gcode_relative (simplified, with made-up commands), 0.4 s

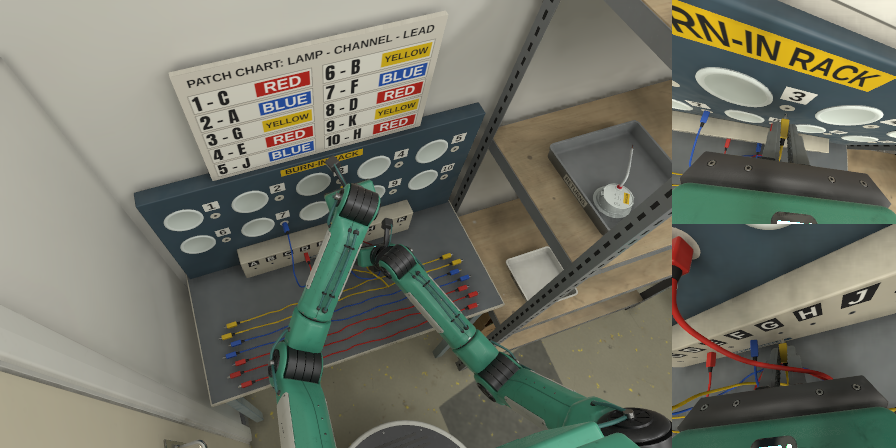R 723 -46 841, 64 21 -74, 0 -96 -27, 11. L 772 -11 1092, 64 -11 -77, 0 -99 14, 11. Base. Camera 211 208 2031, 45 -16 -88, -32 -95 1

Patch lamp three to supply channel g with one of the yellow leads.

T1 G91 G1 X12.8 Y-0.2 Z0.4 A0.0 B0.0 C0.0 S0.0
T2 G91 G1 X13.4 Y0.1 Z0.1 A0.0 B0.0 C0.0 S0.0
